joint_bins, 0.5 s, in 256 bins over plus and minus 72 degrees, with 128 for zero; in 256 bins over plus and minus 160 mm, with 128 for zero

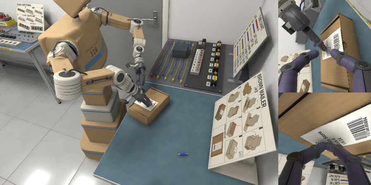R joints 111 58 -122 118 -43 -16 30, 463 -290 930, 50 23 -83, -42 91 0, 0, tips 0 -3 144, 0 6 146. L joints 76 5 -96 88 -12 -9 100, 404 -194 978, 19 -91 -37, -45 25 -86, 21, tips 0 19 146, 0 -18 146. Torso joints 491. Base. Camera 557 -946 1643, -16 71 -69, 99 15 -8

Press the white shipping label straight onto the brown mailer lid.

128 128 129 141 124 119 138 0 128 128 128 128 128 128 139 130 133 81 113 202 129 41 128 128 128 128 128 128 128 128 128 128
